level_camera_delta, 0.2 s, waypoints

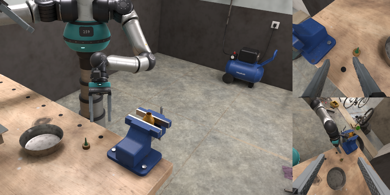R -387 248 853, 76 64 -7, 24 -38 -90, 80. L -141 558 782, 10 76 -65, -99 0 -16, 54. Camera 647, 3 50 86, 100 -6 0

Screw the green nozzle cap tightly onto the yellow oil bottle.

R500500500500500500500 L470515472502492501500
